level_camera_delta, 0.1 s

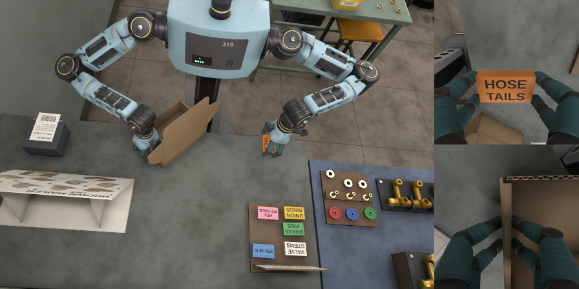R -139 1015 480, 0 100 1, 70 0 71, 4, tips 18 -10 130, 19 10 131, -19 10 131, -19 -9 131. L 296 926 483, -12 99 0, -5 0 -100, 69, tips 19 42 131, 19 -44 131, -19 -44 131, -19 42 131. Base. Camera 1062, 10 89 45, 99 -12 0

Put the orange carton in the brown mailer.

R523500501500538500496t500514493i500476486m500476486r500525485 L500500500500500500485t500491499i500513499m500513499r500487499 B500500500
